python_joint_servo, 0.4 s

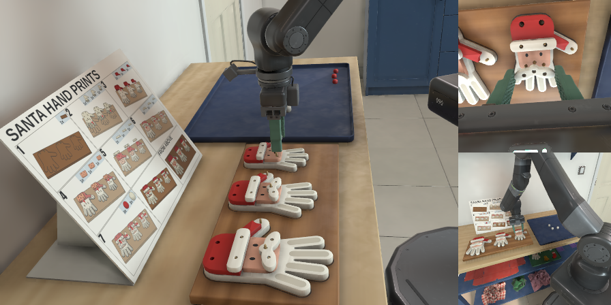R joints -8 51 82 0 47 31, 598 11 75, 0 0 -100, -39 -92 0, 56. Torso joints 455. Base. Camera 837 840 497, -14 -88 -46, -97 21 -10
arm.servo_j([-0.141, 0.897, 1.430, 0.004, 0.813, 0.540])
arm.gripper.move(0.056)
torso.move(0.455)
base.move(0.000, 0.000, 0.000)

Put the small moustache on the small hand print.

arm.servo_j([-0.139, 0.908, 1.430, 0.004, 0.803, 0.538])
arm.gripper.move(0.053)
